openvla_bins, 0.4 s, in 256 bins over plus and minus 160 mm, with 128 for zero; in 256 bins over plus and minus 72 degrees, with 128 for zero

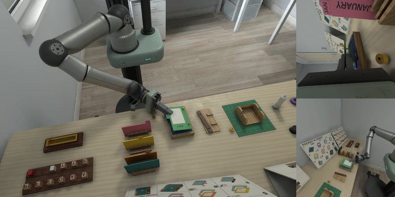R 96 65 779, 78 52 -34, -10 64 76, 3. Base. Camera 717, -8 -62 -78

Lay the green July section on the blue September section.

128 131 132 127 126 129 1 128 128 128
